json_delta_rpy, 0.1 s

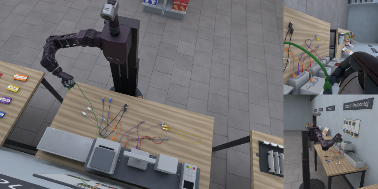R 396 -225 1201, 67 24 -70, -34 94 0, 3, tips 15 26 91, 16 46 93, 6 38 53, -9 36 47, -18 35 43. Base. Camera 806 290 2210, -43 -4 -90, -22 97 6

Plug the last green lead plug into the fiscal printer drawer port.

{"arm": {"position": {"x": 5.3, "y": 15.1, "z": 8.5}, "rotation": {"roll": 0.0, "pitch": 0.0, "yaw": 2.0}, "grip": 0.00}}
